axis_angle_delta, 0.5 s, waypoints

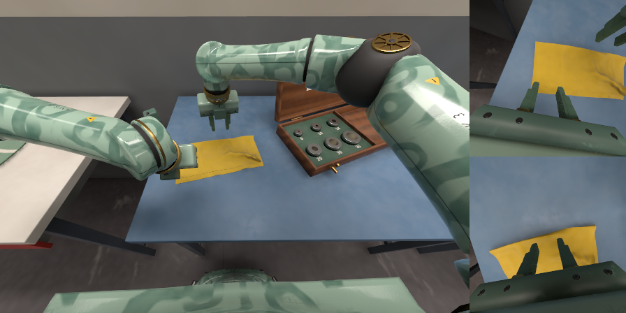R 575 32 83, 12 2 -99, 13 -99 0, 37. L 421 135 90, 48 6 -88, 9 -100 -2, 35. Base. Camera 171 -2 443, 60 -2 -80, -4 -100 0

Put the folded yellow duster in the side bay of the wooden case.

right position: -0.1 2.2 -0.4; rotation: 0.00 -0.95 0.31 0.6
left position: -0.4 -9.9 -1.8; rotation: -0.25 -0.22 0.94 4.2
base: 0.0 0.0 0.0
